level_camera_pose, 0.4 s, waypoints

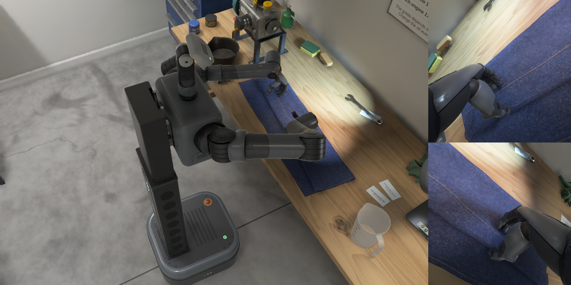R 383 1546 1134, -35 93 -13, 88 37 31, 51, tips 17 13 123, 27 81 125, 6 80 124, -16 80 121. L 281 1546 1485, -35 93 -12, -87 -37 -32, 50, tips 17 -14 123, 27 -81 125, 6 -80 124, -16 -80 121. Base. Camera 1577, -1 80 61, 100 2 0
R596887534465593487588537531051t500500500i500500500m500500500r500500500 L570886621465593488413463468050t500500500i500500500m500500500r500500500 B500500500

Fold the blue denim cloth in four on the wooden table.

R592887532465593487588537531051i500499499r500500501 L566886620465593488413463468050i500501500
